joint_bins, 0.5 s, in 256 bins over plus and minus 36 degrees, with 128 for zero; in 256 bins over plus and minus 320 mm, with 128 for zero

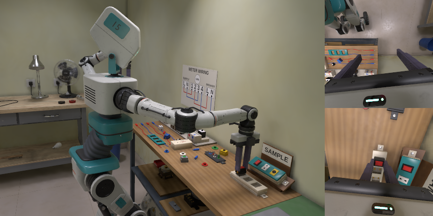R joints 72 77 -68 70 -95 92 -90, 429 -602 63, 0 0 -100, 99 -15 0, 34. L joints 168 73 -130 113 123 -115 40, 301 375 314, 0 0 -100, 0 100 0, 128. Torso joints 310. Base. Camera -460 -1250 605, 54 80 -26, 83 -55 3

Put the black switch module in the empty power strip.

123 127 126 127 129 121 128 1 128 128 128 128 128 128 128 255 128 128 128 128
